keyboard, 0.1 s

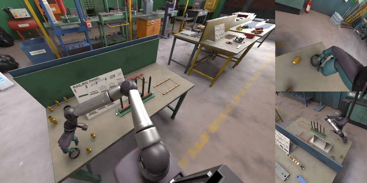R -398 695 201, 0 100 0, -39 0 -92, 17, tips 15 31 124, 24 63 126, 6 62 125, -10 41 66, -21 39 60. Base. Head -31 45. Camera 754, 0 71 71, 100 0 0

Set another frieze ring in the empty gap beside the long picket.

> f3
